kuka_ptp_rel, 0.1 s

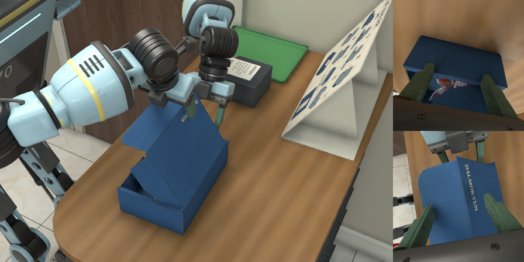R joints 119 15 -83 75 -71 80 -29, 537 24 220, -6 42 -91, 100 0 -6, 75. L joints 112 37 -97 87 -69 63 -46, 553 123 86, -1 -46 -89, 100 1 -1, 70. Torso joints 450. Base. Camera 955 -709 923, -33 66 -68, 90 44 0

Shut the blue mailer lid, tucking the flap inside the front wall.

R: PTP_REL {A1 -0.06, A2 -0.08, A3 0.00, A4 -0.34, A5 0.04, A6 0.07, A7 -0.25}
R: GRIP(74.9)
L: PTP_REL {A1 -0.44, A2 -0.36, A3 -0.07, A4 -0.52, A5 -0.13, A6 -0.24, A7 -0.25}
